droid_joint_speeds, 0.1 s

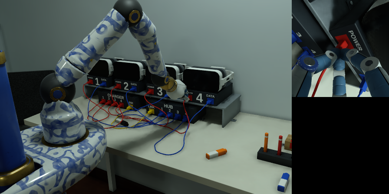R joints 39 43 23 115 -17 -26 50, 650 -140 139, 81 0 -59, 30 -86 41, 0, tips 0 -7 148, 4 4 149, -7 2 149. Torso joints 570. Base. Camera -521 -792 612, 75 57 -33, 58 -81 -6

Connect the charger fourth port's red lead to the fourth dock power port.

[0.06, -0.07, 0.01, 0.16, -0.02, -0.09, 0.00, 0.92, 0.000, 0.000, 0.000, 0.000, 0.000, 0.000, 0.000, 0.000, 0.000, 0.000, 0.000, 0.000, 0.00]
